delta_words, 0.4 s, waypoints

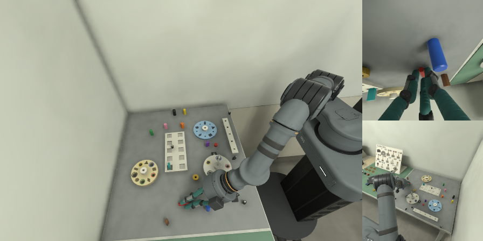R -41 691 198, -70 71 -6, 44 36 -82, 15. Base. Camera 711, -7 74 67, 100 9 0

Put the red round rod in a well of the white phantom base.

R right 1 up 12 away 2 tipaway 11 ccw 6 tipright 3 close 5 B500500500
